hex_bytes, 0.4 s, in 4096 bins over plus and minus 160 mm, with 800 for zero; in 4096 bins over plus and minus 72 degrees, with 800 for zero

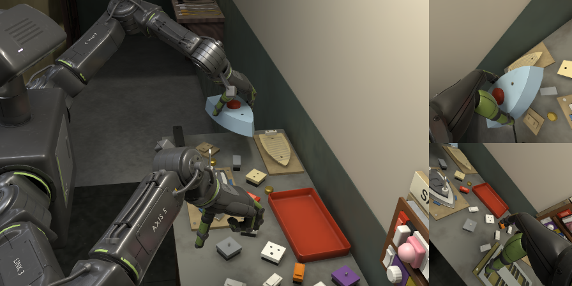R 40 627 646, 1 100 -1, 87 0 49, 96, tips 15 -12 123, 23 106 124, 6 106 125, -10 40 66, -21 39 60. L 66 625 1127, -16 94 29, -89 -1 -45, 88, tips 15 4 125, 24 -100 126, 6 -99 126, -10 -43 55, -22 -42 51. Base. Camera 782, 1 55 84, 100 -3 0

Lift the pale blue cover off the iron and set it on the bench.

8048017FF800800800000800800800800800800800800800800800800800800800727659AEB7D18047973E0800800800800800800800800800800800800800800800800800800
